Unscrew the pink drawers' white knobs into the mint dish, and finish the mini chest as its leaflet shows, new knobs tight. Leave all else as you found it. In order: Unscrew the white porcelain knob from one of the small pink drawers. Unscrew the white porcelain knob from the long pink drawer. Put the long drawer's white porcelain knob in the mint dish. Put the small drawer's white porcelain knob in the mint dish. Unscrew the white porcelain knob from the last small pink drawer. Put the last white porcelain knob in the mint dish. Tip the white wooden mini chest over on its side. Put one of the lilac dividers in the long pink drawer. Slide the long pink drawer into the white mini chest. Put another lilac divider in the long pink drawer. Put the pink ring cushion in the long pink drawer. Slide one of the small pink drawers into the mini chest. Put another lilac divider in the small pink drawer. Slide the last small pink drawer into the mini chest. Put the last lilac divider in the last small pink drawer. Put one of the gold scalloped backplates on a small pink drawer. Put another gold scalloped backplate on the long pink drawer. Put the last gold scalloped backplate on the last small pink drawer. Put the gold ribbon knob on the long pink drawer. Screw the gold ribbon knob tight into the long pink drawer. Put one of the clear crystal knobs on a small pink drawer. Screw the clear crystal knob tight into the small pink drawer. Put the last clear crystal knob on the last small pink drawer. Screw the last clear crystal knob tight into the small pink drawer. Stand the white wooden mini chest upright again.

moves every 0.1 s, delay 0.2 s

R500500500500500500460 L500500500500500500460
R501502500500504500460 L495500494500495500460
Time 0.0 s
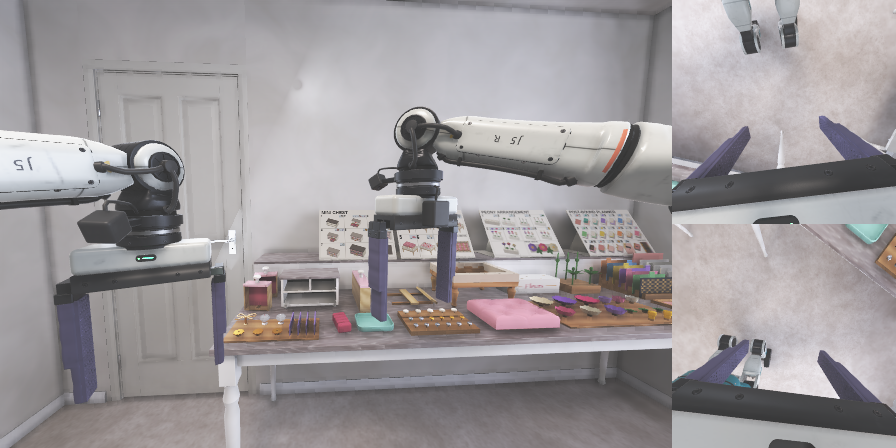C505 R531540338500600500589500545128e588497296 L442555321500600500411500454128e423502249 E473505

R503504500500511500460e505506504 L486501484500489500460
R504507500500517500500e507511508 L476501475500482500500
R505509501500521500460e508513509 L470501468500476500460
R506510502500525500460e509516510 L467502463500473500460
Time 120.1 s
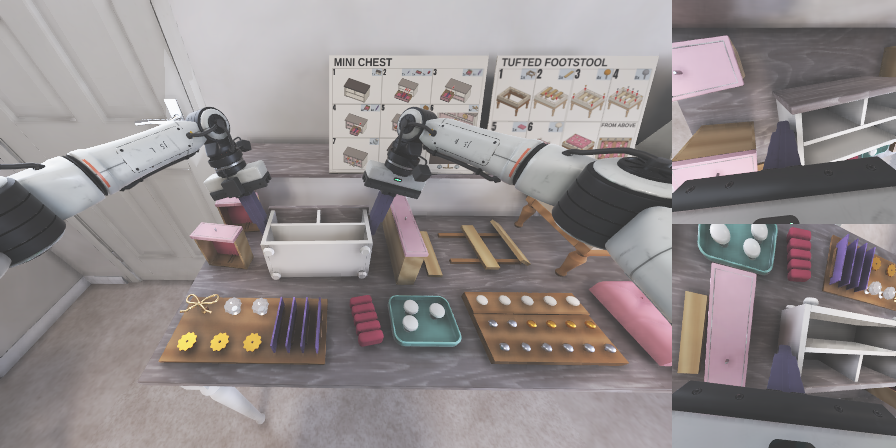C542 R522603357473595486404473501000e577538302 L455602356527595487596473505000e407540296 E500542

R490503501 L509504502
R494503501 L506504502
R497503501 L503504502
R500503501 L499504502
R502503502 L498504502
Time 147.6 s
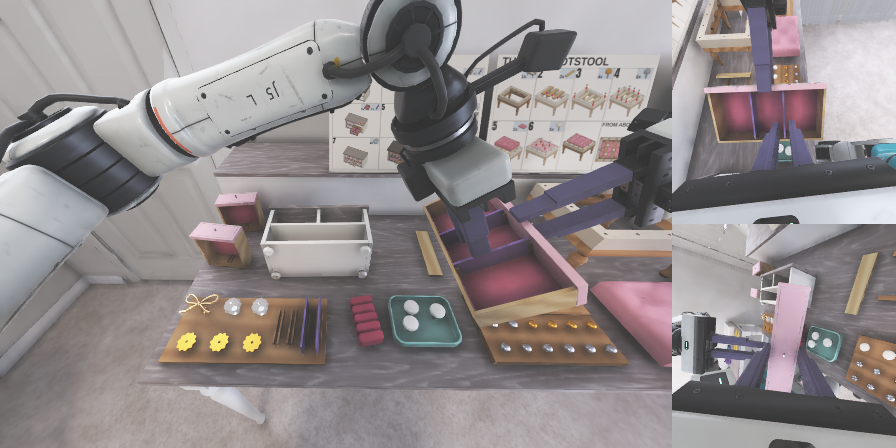C542 R568558313418558499558582500049e637539242 L547559306553585501514493401017e440526302 E500542

L464540501484459515529
L464540501486458515500
L464540501488457516500
L469542500491457516500
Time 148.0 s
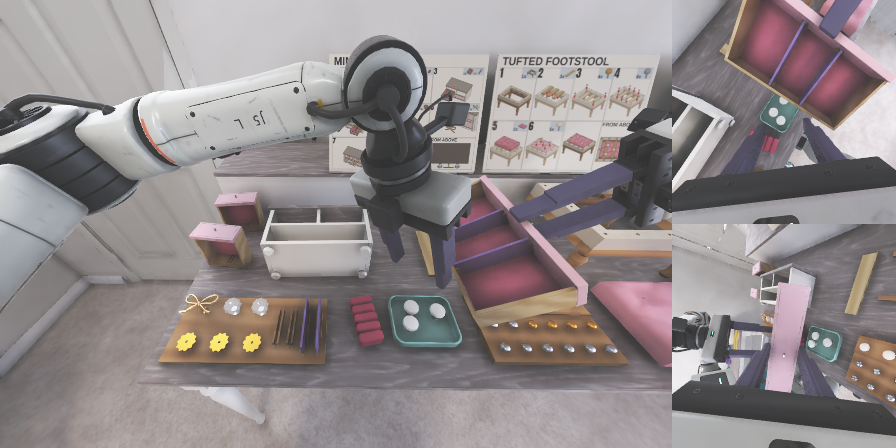C542 R568558313418558499558582500049e637539242 L531575306533595501569477431072e435526302 E500542

L477542500494459515500
L486537500497465512500
L493529500499473509500
L497516500499485505500
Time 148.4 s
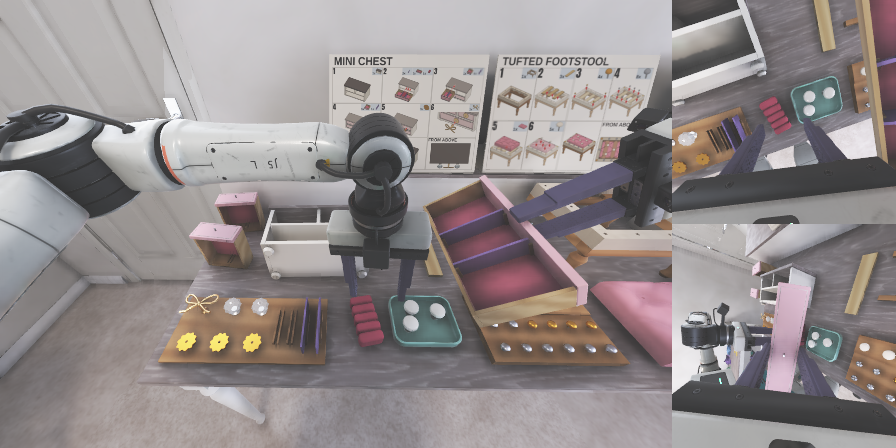C542 R568558313418558499558582500049e637539242 L518594306509600500599491491072e436527302 E500542

L499505500500495502500
hold
hold
hold
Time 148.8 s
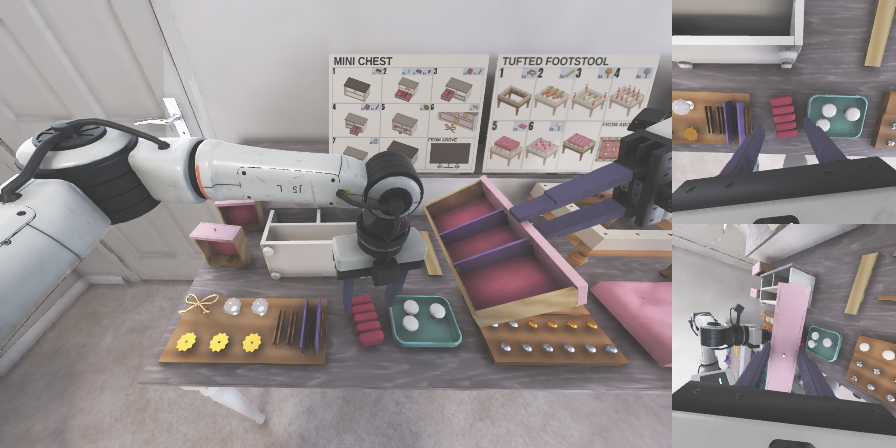C542 R568558313418558499558582500049e636539242 L515602306500600500598500517072e441529302 E500542

hold
hold
L501511500
L501522500
L501526500499500500500
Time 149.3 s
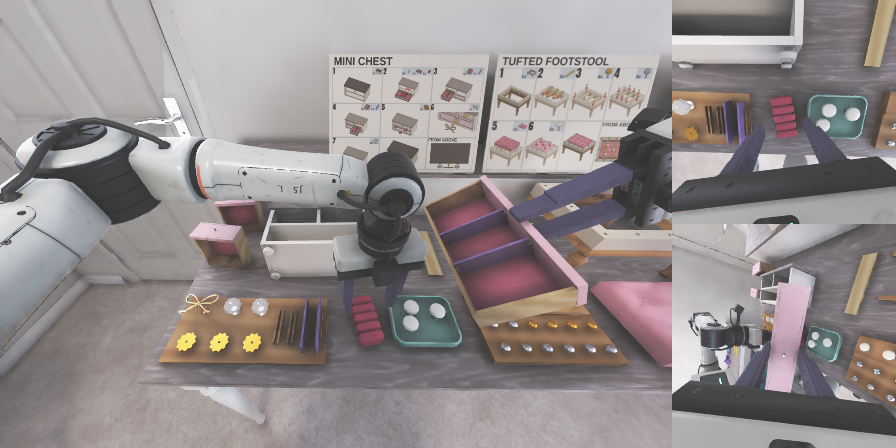C542 R568558313418558499558582500049e636539242 L516603306500600501599500517072e441529302 E500542

L501524501
L500521500
L500518500
L500510500
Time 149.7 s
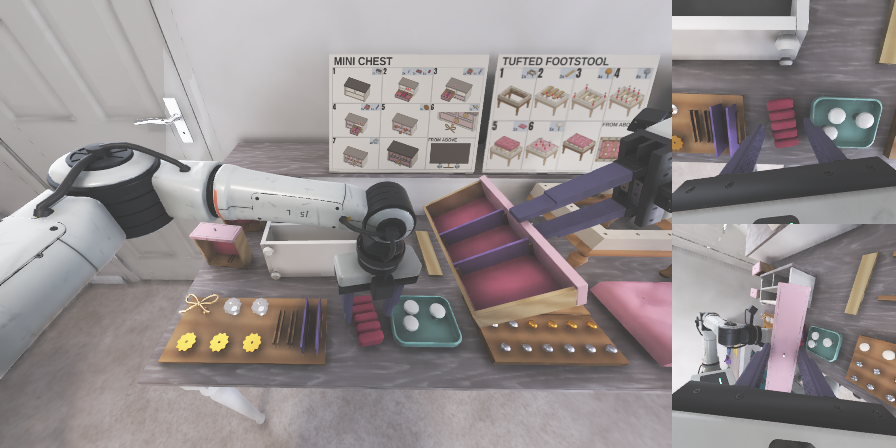C542 R568558313418558499558582500049e636539242 L516614306500600499599500517072e442535303 E500542

L500503500
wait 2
L500499500500500500460
L500499500500500500460
L500500500500500500460
hold
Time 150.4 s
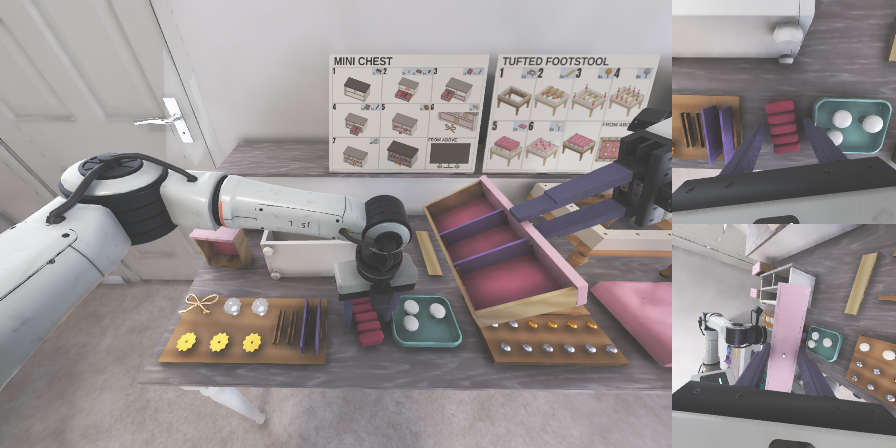C542 R568558313418558499558582500049e636539242 L516617306500600500599500517072e442537303 E500542

L500500500500500500460
L500500500500500500490
L500500500500500500490
L500500500500500500490
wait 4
L500486500
L500470500500501499500
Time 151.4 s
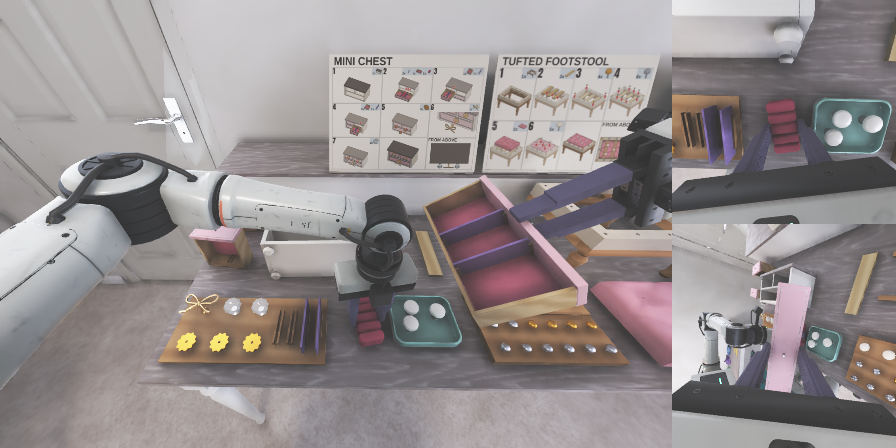C542 R568558313418558499558582500049e636539242 L516617306500600500599500517049e442537303 E500542

L500459500500510496500
L502453500501521493500
L502450500502528491500
L503448500503531490500
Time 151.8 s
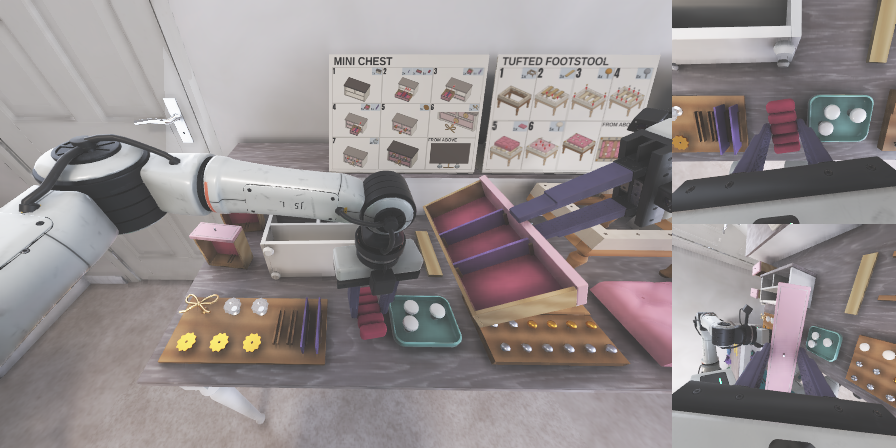C542 R568558313418558499558582500049e636539242 L516606306503600500599497511049e439532303 E500542

L503447500505533489500
L503447500506533489500
L504448500507532489500
L505448501509532488500
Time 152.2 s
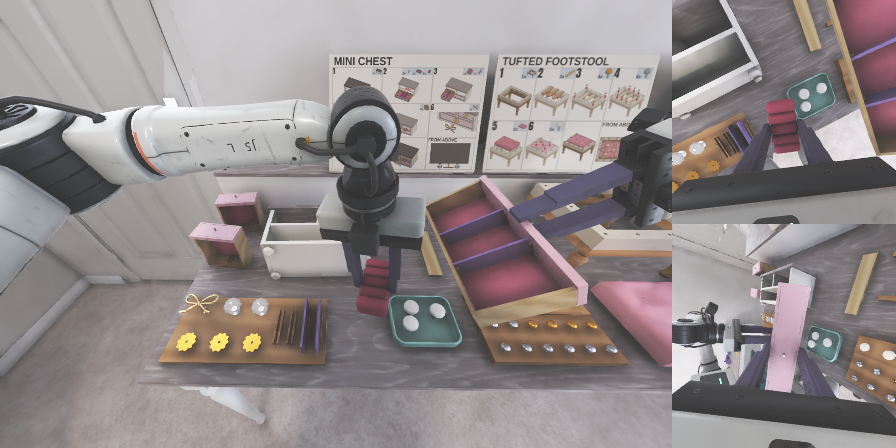C542 R568558313418558499558582500049e636539242 L517583306519598501592483464049e430525301 E500542

L510449502511533488500
L518452504513533489500
L534465508514532489500
L546479512515530488500
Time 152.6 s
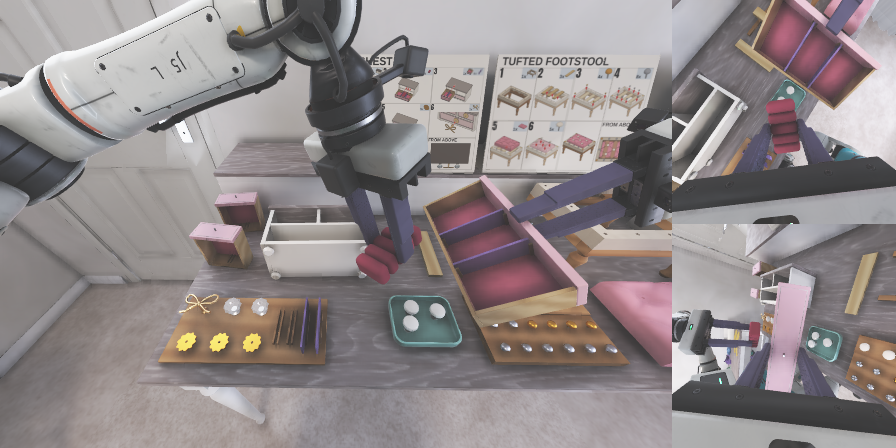C542 R568558313418558499558582500049e637539242 L520559307536593500559478422049e425521299 E500542

L550493513516528488500
L547502512516524489500
L536513507510514493500
L523519503
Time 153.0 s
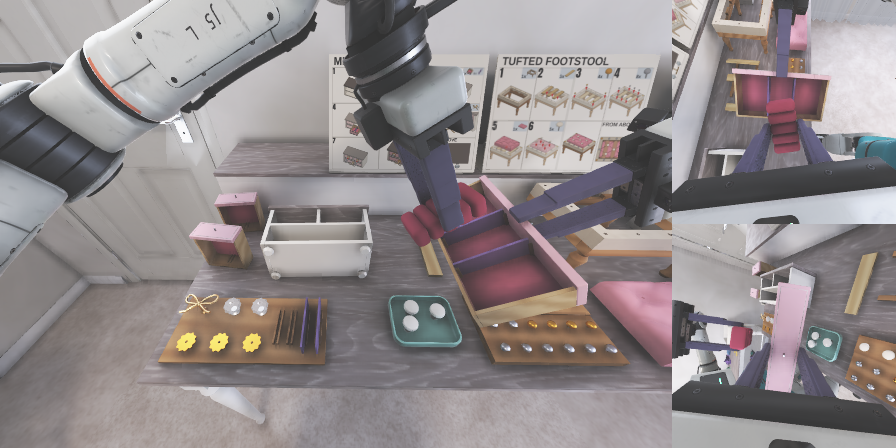C542 R568558313418558499558582500049e636539242 L538548311551586500513492401049e436522301 E500542

L512514501
hold
hold
hold
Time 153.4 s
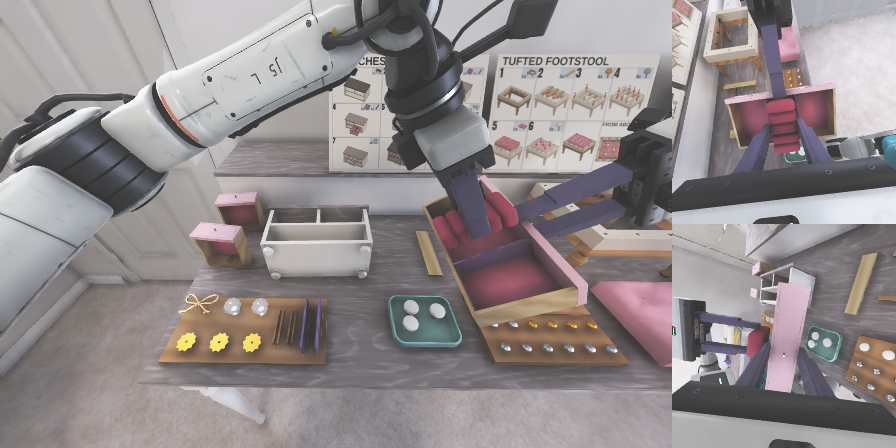C542 R568558313418558499558582500049e636539242 L549554313557582500500500400049e442527302 E500542

hold
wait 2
L501502500
L502505500
L504506500
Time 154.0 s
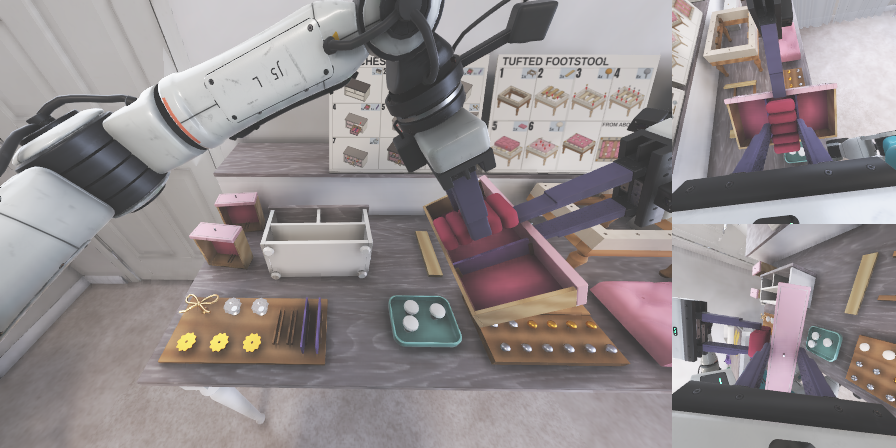C542 R568558313418558499558582500049e636539242 L549554313557582501500500400049e442527302 E500542

L506505500
L506506500
L505506500
L504506500
